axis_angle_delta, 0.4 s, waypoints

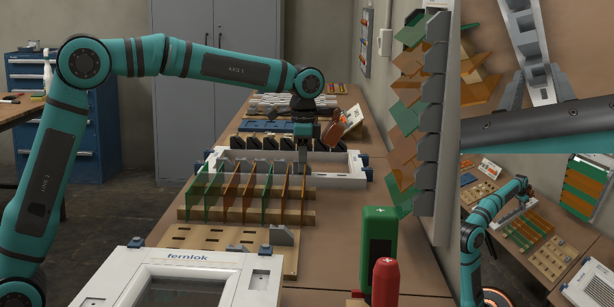R 804 87 54, 0 0 -100, 29 96 0, 38. Base. Camera 393 -1343 483, 14 96 -26, 99 -15 -1

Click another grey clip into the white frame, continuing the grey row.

position: -0.1 -0.2 3.0; rotation: 0.14 0.70 -0.70 0.5
base: 0.0 0.0 0.0
